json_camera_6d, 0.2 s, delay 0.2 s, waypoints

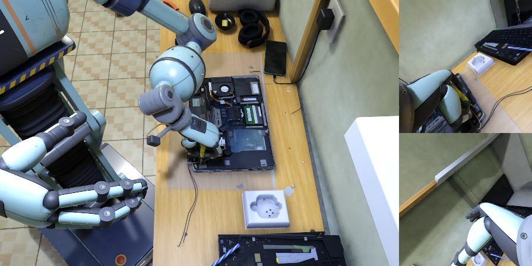R -107 23 369, 68 -37 63, 67 67 -34, 96, tips 15 -12 123, 21 106 124, 4 106 125, -13 107 122. L 9 59 844, -1 55 83, -100 -9 4, 1, tips 18 -34 106, 20 -55 108, 6 -45 63, -10 -43 56. Camera 814, 1 -55 -84
{"right": {"position": [-0.107, 0.023, 0.369], "rotation": [0.298, -0.650, -0.699, 0.666, 0.667, -0.335], "gripper": 0.096, "thumb": [0.015, -0.012, 0.123], "index": [0.021, 0.106, 0.124], "middle": [0.004, 0.106, 0.125], "ring": [-0.013, 0.107, 0.122]}, "left": {"position": [0.009, 0.059, 0.844], "rotation": [-0.095, 0.830, -0.549, -0.995, -0.087, 0.040], "gripper": 0.001, "thumb": [0.018, -0.034, 0.106], "index": [0.020, -0.055, 0.108], "middle": [0.006, -0.045, 0.063], "ring": [-0.010, -0.043, 0.056]}}

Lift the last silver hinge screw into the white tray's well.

{"right": {"position": [-0.107, 0.023, 0.369], "rotation": [0.299, -0.650, -0.699, 0.666, 0.667, -0.336], "gripper": 0.096, "thumb": [0.015, -0.012, 0.123], "index": [0.021, 0.106, 0.124], "middle": [0.004, 0.106, 0.125], "ring": [-0.013, 0.107, 0.122]}, "left": {"position": [0.009, 0.057, 0.843], "rotation": [-0.073, 0.832, -0.550, -0.997, -0.065, 0.035], "gripper": 0.000, "thumb": [0.019, -0.044, 0.101], "index": [0.021, -0.045, 0.102], "middle": [0.006, -0.044, 0.064], "ring": [-0.010, -0.042, 0.056]}}
